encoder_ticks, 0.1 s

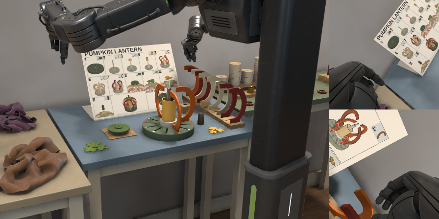R joints 54 41 -72 75 24 -65 52, 617 -333 999, -7 -33 -94, 98 -21 0, 14, tips 13 26 105, 20 52 105, 5 52 105, -8 34 55, -18 32 50. L joints 43 57 -41 86 79 -60 -21, 574 334 1111, 0 0 -100, -82 57 0, 45, tips 13 0 104, 13 -79 105, 6 -37 62, -8 -34 55, -18 -32 50. Torso joints 931. Base. Camera -771 1034 1472, 71 -61 -35, -65 -76 1
2664,2518,1223,2896,2317,1304,2641,14,13,26,105,20,52,105,5,52,105,-8,34,55,-18,32,50,2542,2699,1584,3022,2944,1366,1809,45,13,0,104,13,-79,105,6,-37,62,-8,-34,55,-18,-32,50,931,0,0,2048

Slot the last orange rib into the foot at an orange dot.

2663,2485,1228,2814,2307,1328,2647,13,13,27,104,20,53,105,5,53,105,-8,34,55,-17,33,49,2542,2700,1584,3022,2945,1366,1809,46,13,0,104,13,-79,105,6,-37,63,-8,-34,55,-17,-32,49,931,0,0,2048
